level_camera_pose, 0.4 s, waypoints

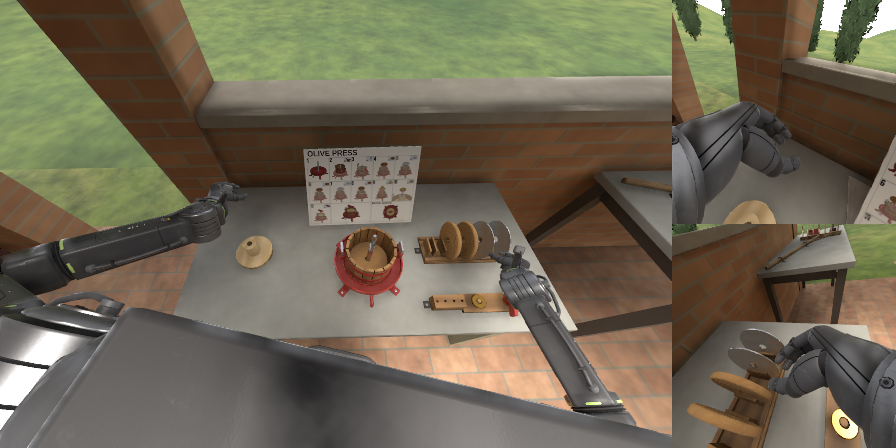R 479 605 291, -13 64 75, 98 19 1, 20, tips 13 23 105, 20 55 106, 5 55 105, -9 34 55, -18 33 50. L -282 494 442, 43 66 62, 79 7 -61, 26, tips 13 -20 104, 18 -59 106, 4 -58 105, -10 -59 102, -23 -60 91. Base. Camera 774, 0 83 55, 100 0 0
R620651323487564575598519501020t500500500i500500500m500500500r500500500l500500500 L429624360543566562579507439026t500500500i500500500m500500500r500500500l500500500 B500500500

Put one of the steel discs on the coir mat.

R629657329498564577600500503020 L430624360543566562579507439026l500501500
